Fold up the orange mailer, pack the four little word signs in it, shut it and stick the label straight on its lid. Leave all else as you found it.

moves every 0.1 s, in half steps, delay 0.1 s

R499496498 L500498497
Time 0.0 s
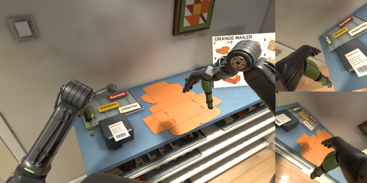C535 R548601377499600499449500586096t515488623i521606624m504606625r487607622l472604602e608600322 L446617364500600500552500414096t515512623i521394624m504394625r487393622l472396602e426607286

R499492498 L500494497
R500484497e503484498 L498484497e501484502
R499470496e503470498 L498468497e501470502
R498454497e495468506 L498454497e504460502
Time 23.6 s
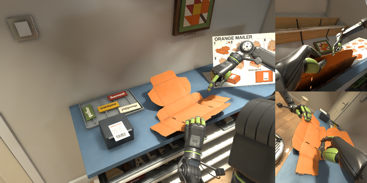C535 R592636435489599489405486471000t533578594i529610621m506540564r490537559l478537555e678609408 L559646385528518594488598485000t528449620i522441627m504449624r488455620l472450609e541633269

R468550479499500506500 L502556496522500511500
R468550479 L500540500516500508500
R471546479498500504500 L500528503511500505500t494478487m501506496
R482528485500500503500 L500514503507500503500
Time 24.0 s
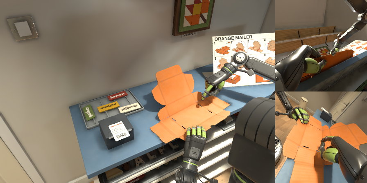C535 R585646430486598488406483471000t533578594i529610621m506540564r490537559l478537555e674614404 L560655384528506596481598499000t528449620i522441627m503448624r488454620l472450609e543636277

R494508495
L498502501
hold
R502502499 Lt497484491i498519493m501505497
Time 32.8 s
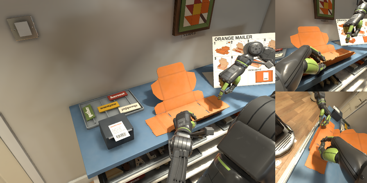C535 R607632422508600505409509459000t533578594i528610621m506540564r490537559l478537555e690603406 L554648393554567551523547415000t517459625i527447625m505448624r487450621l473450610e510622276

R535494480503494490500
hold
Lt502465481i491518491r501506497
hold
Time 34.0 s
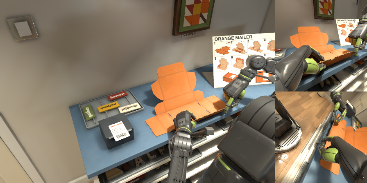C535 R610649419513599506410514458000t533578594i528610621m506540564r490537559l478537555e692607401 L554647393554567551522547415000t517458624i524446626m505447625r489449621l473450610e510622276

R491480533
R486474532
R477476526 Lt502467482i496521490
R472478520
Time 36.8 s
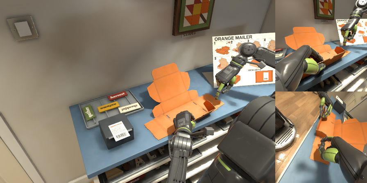C535 R603639438514599503405514473000t533578594i529610621m506540564r490537559l478537555e682604410 L554647393554567551523547415000t516458624i520445626m505447624r488451619l473450610e510622276

R492516586502556499500 Li499522490r501502499
R477512565501554494500 L500504500
R461510545499554488500
R451510532498554484500 Lt499467483r500501500
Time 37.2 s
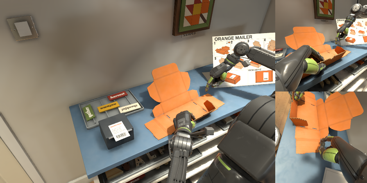C535 R599642452519598496403519513000t533578594i529610621m506540564r490537559l478537555e674605412 L554648393554567551523547415000t517458624i522445626m505447624r489451620l473450610e511622276

R450510526498552484500
R445514512500540486500
R443518496500528490500
R456512482
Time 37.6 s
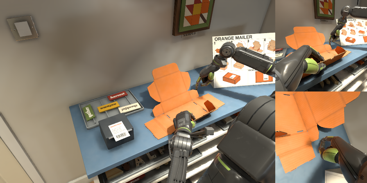C535 R588646454526596487413529541000t533578594i529610621m506540564r490537559l478537555e660605415 L554648393554567551523547415000t517458624i523445626m505447624r488450620l473450610e511622276

R477502477502504499500
R503488473501500502500
R521480471502500503500
R526476467503500508500
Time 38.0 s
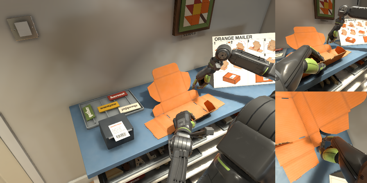C535 R587644449526596488414528543000t533578594i529610621m506540564r490537559l478537555e662606413 L554648393554567551523547415000t517458624i523445626m505447624r488450620l473450610e511622276

R519480465503500508500
R510484461503500508500
R501486460503500508500
R496490459505498511500
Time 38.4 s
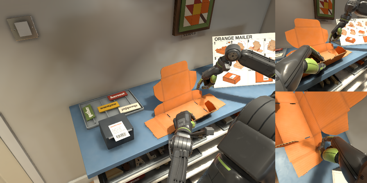C535 R589641442520598491413522544000t533578594i528610621m506540564r490537559l478537555e669609411 L554648393554567551523547415000t517458625i523445626m505447624r488450620l473450610e511622276

R488494459506498515500
R482504461508498519500
R476510466511498522500i501500500
R470512472512500524500 Lt498467482r500503499
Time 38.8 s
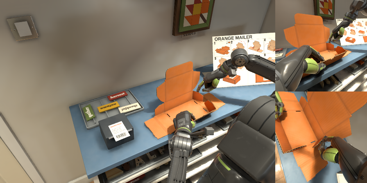C535 R585642434506600497411507544000t533578594i527609622m506540564r490537559l478537555e674613406 L554648393554567551523547415000t517458625i523445626m505447624r488450620l473450610e511622276

R467514477511500522500i502501500
R464518484509498520500i503501500
R464522491508498519500i502501500
R466526500508500519500
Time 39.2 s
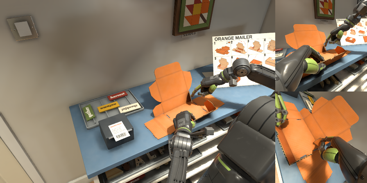C535 R577645431491600505411490544000t533578594i530609622m506540564r490537559l478537555e674619400 L554648393554567551523547415000t516458624i523445626m505447625r488450620l473450610e511622276

R472524505508500514500i501502499
R504498502499500498500
R539470500492500481500i500502499
R557456511485500469500
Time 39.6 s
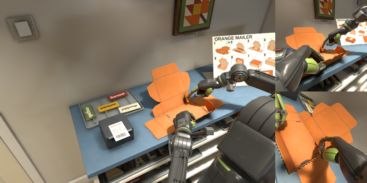C535 R577645431491600505411490544000t533578594i530611621m506540564r490537559l478537555e674619400 L554648393554567551523547415000t516458624i523445626m505447625r488450620l473450610e511622276

R562454525482500464500i499500500
R559454539483500465500i499499500
R550458540486500470500
R531472527492500481500
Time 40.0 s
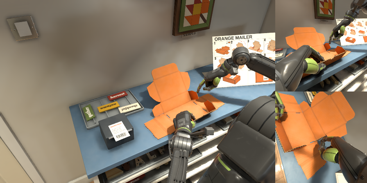C535 R590637438515599493412517544000t533578594i529610621m506540564r490537559l478537555e673609410 L554648393554567551523547415000t516458624i523445626m505447624r488450620l473450610e511622276

hold
hold
R502498499
hold
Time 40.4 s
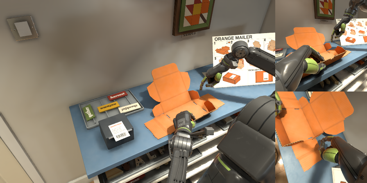C535 R591635439518598491412520543000t533578594i529610621m506540564r490537559l478537555e672607411 L554648393554567551523547415000t516458624i523445626m505447624r488450620l473450610e511622276

hold
R502498499
hold
hold
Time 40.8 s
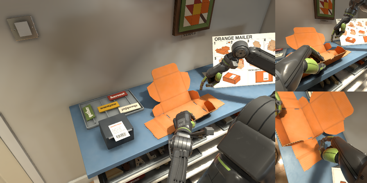C535 R591635439518598492412520543000t533578594i529610621m506540564r490537559l478537555e672607411 L554648393554567551523547415000t516458624i523445626m505447624r488450620l473450610e511622276

R492516499500502500500
R479532495501504504500 Lt497467482i497523489r501503499
R475528481506502513500
R476514470509500520500
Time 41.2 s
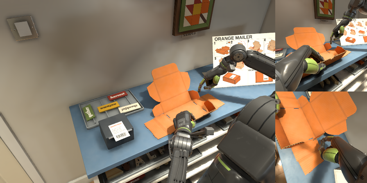C535 R588640437514599493412516545000t533578594i529610621m506540564r490537559l478537555e672610409 L554648393554567551523547415000t516458624i520445626m505447625r488450620l473450610e511622276

R478510469512500524500
R473512472512500524500
R468516479511500522500
R464520486509500520500
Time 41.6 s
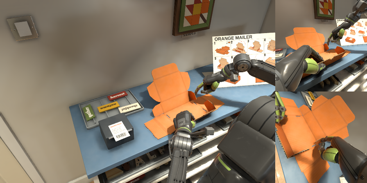C535 R581643432497600501411497546000t533578594i529610621m506540564r490537559l478537555e675616402 L554647393554567551523547415000t515458624i520445626m505447625r488450621l473450610e511622276

R464524494510498518500
R464526501510498518500
R467530509509500520500
R472530512508500519500
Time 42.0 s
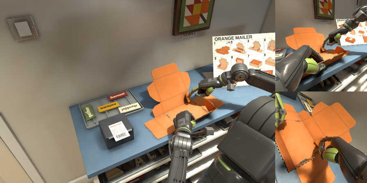C535 R573649432484598508412482544000t533578594i529609621m506540564r490537559l478537555e674621397 L554647393554567551523547415000t515458624i520445626m505447625r488450621l473450610e511622276

R484520509505500511500i500501500
R498504501501500502500
R520478491495500489500
R542456487488502476500
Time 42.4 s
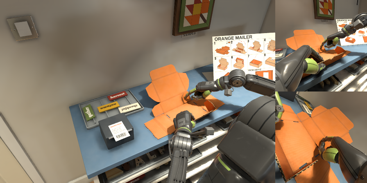C535 R573650433482598509412480544000t533578594i529610621m506540564r490537559l478537555e674622396 L554647393554567551523547415000t515458624i520445626m505447625r488450621l473450610e511622276

R564444504484502463500
R576440525478500455500
R571444538478500459500
R556454541483500468500
